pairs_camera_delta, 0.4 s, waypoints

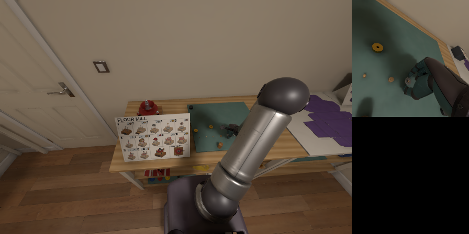R 379 127 848, 0 65 76, 30 -73 62, 18, tips 15 24 124, 15 70 126, 7 43 74, -10 40 66, -21 39 59. Base. Camera 758, 0 -65 -76

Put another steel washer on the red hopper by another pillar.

position x=+0 y=+1 z=+1 rotation rx=+0.0 ry=+0.1 rz=-0.1 grip=-10 thumb thumb_x=+0 thumb_y=+7 thumb_z=+0 index index_x=+0 index_y=-10 index_z=+0 middle middle_x=+0 middle_y=+0 middle_z=-1 ring ring_x=+0 ring_y=+0 ring_z=+0 little little_x=+0 little_y=+0 little_z=+0 | base forward=+0 left=+0 turn_left=+0.0
